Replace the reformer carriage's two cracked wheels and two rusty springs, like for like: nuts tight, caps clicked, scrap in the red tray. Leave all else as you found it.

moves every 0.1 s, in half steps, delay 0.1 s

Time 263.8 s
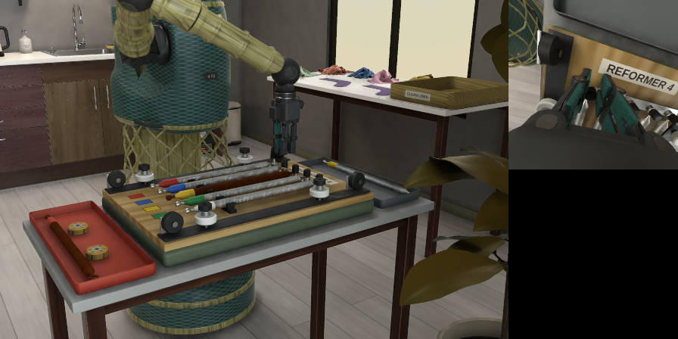C517 R521607659501600500554500416019e422492624

R487506493
hold
hold
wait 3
R500502502
R498504502
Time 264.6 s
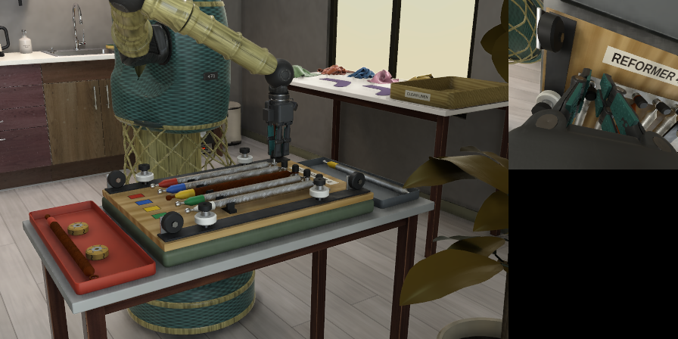C517 R517608657500600500554500416019e418492624

R498506502
R500508502
R500510500
R500510500
R500508500
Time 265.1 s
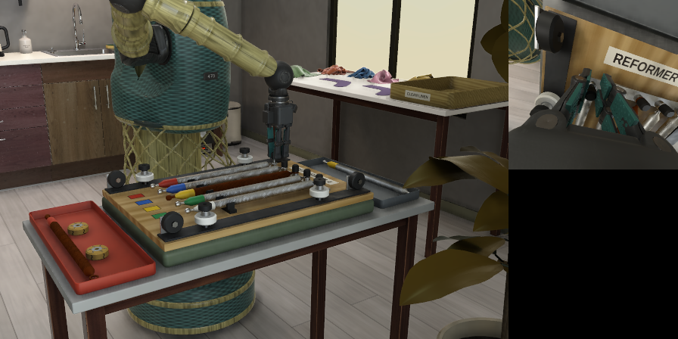C517 R517610657500600500554500416019e418493623

R500508500
R500508500
R500506502
hold
hold
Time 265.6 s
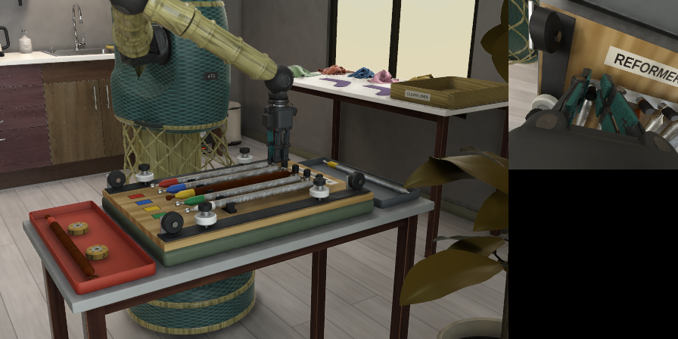C517 R517613657500600500554500416019e419494623

R502500500
hold
R500504500
R500512500
R500518500
R500524500e503520494
R500528500
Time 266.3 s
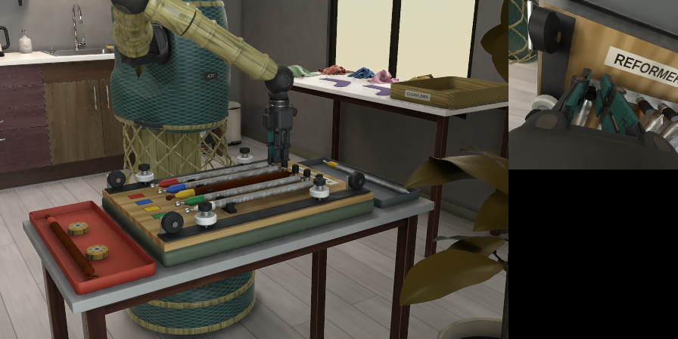C517 R517613657500600499554500416019e420493624

R500532500
R500536500
R500538500
R500540500
hold
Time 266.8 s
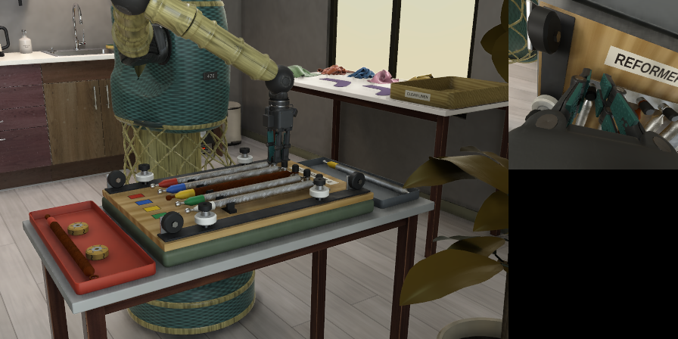C517 R517613657499600499554499416019e421494623

hold
R500526500
R502514500
R502504500
R502498500
hold
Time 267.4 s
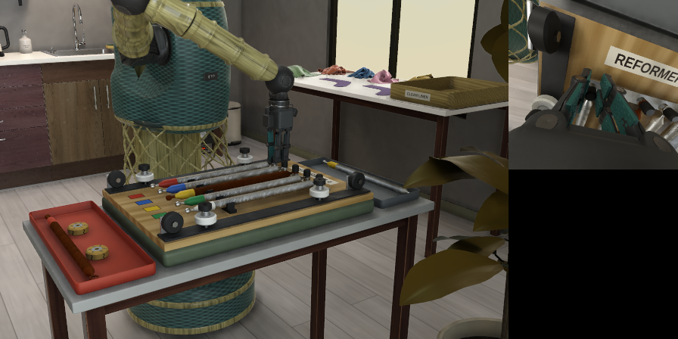C517 R517613657500600500554500416019e420494623

hold
R500500500500500500500
hold
hold
hold
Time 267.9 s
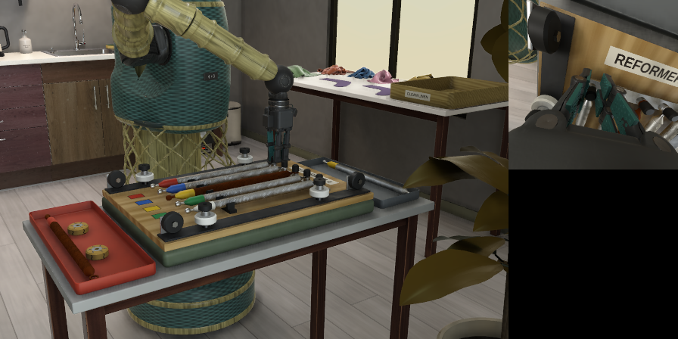C517 R517613657500600499554499416019e420493624

R500500500500500500514
hold
hold
hold
R502494502
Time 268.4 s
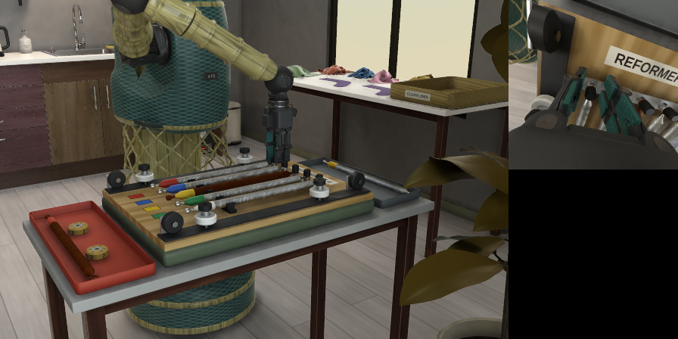C517 R517613657500600499554499416033e420493624

R502478502502500500500
R502460500
R502450498e482480504
R505452490500500500503e483484504
R514466475500500500503e492490503
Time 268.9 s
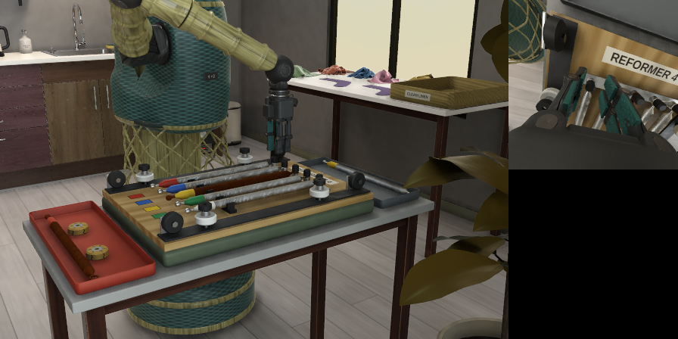C517 R518604657500600500554500416033e417490624

R526480458e504502500
R538494443e514514497
R543500434e520520496
R543502432e522520496
R538500439e522518498
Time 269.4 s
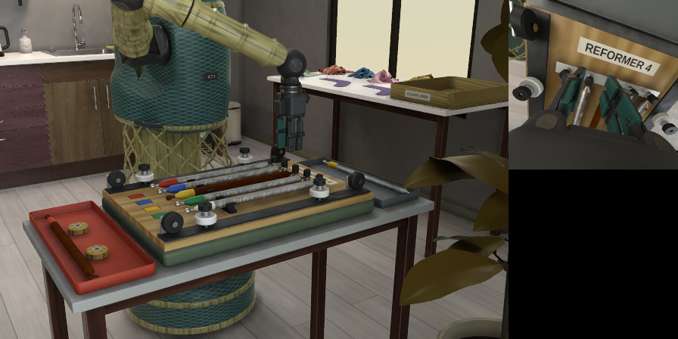C517 R526600643500600501554501416036e418491624

R529500455e518514500
R519500472e512510499
R509500489
R502500498
hold
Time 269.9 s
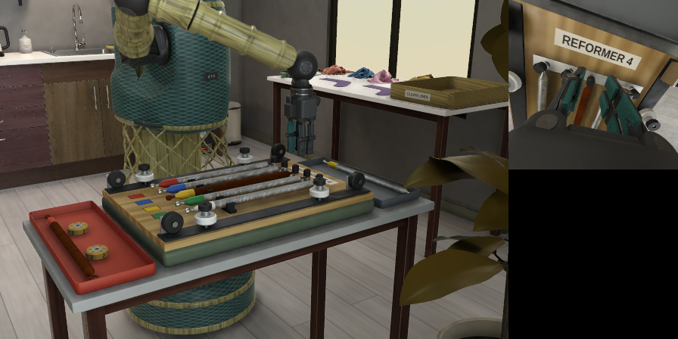C517 R532600634500600501554500416036e422494624

hold
hold
hold
R500514500500502502500
R500530502
R500542502
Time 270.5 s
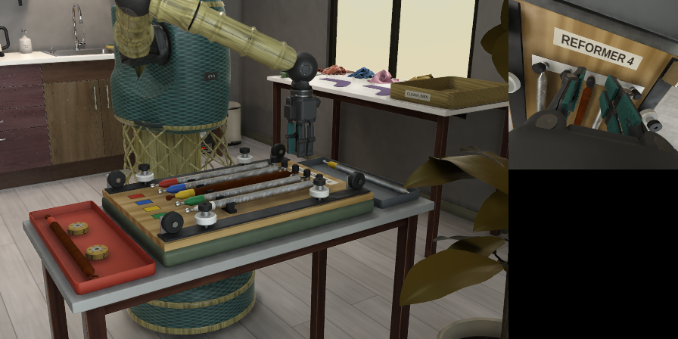C517 R532603634500600500553500415036e423495624

R500542500
R500538500e509522495
R500530502e505520494
R500518502
hold
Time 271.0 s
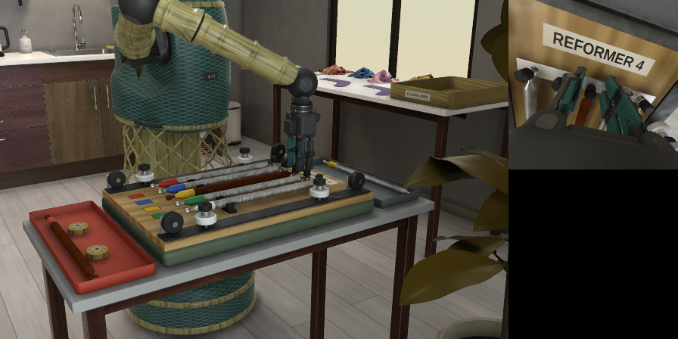C517 R532613634499600500553501415036e426500623

hold
R500498500500500500464
hold
hold
hold
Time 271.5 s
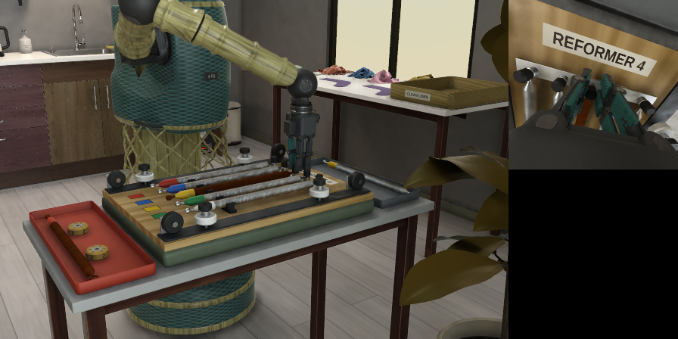C517 R532613634499600500553501415019e426500623

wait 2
R502490500
R502482500
R502470500
R502460500
R508466505
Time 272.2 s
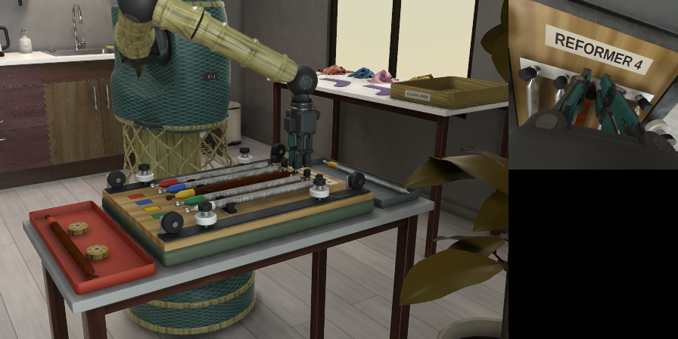C517 R532609634500600501553501415019e425499623

R517474510e508492505
R534484519e527498509
R545498531e545502512
R543518528e547512511
R534536521e542522506
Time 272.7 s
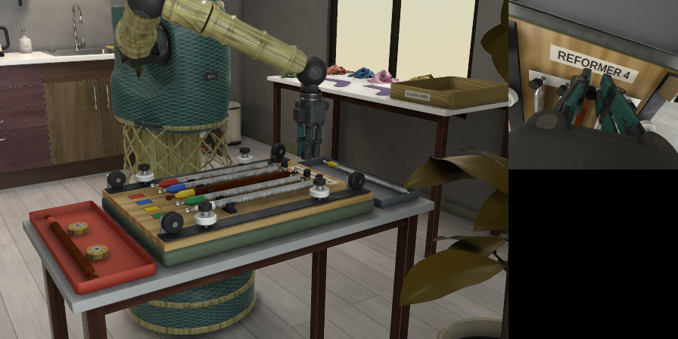C517 R540605639499600500553501415019e431496625

R517548512e528526501
R506550505e516526498
R500544502e508522497
R500532500e506514499
R500516500e502510498
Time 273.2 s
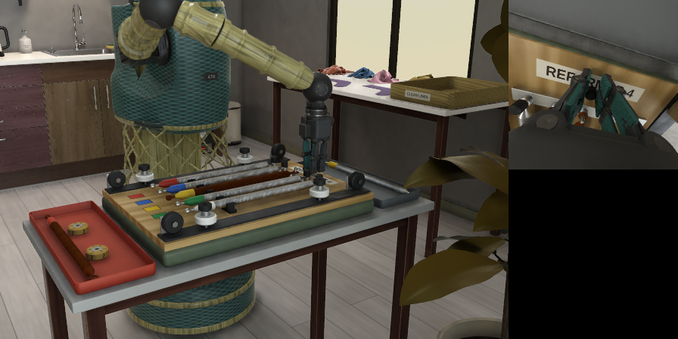C517 R543617641499600500553501415019e438503626

hold
hold
hold
R500500502500500500513
hold
hold
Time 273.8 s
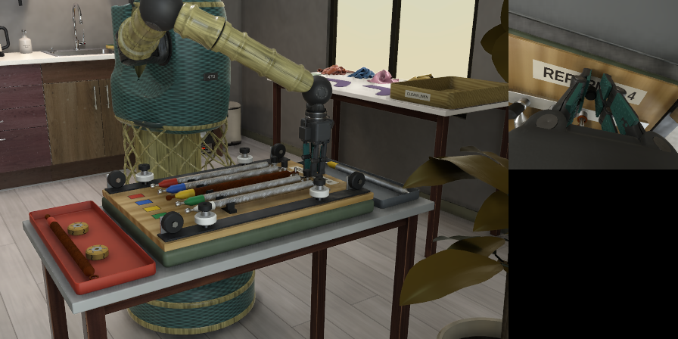C517 R543619641499600500553501415020e439504626

hold
R502488500
R502468500
R498450500500500500503
R492438497e478468502
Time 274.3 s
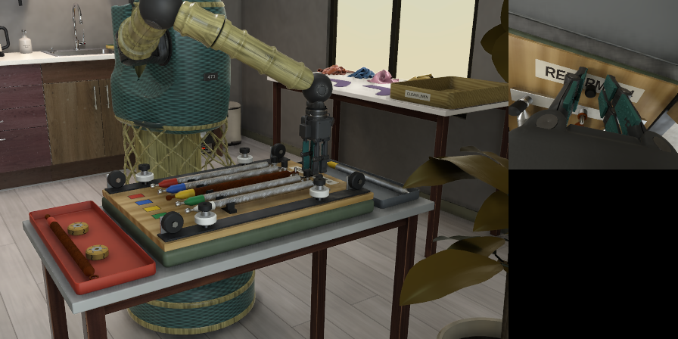C517 R543616641499600500553501415032e438502626

R477446486e462476494
R457470472500500500500e447484489
R434490457e431492483
R417498448e416498480
R409498443e407500481
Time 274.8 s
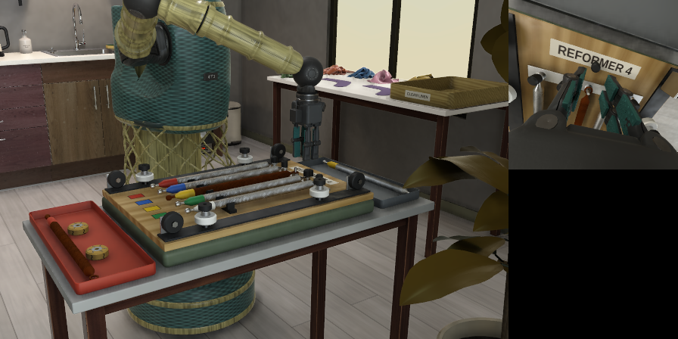C517 R534605635500600500553500415035e426496624

R407498443e405502485
R407500443e407502489
R407500443e406504493
R407500443e406506495
R409498443e410506499
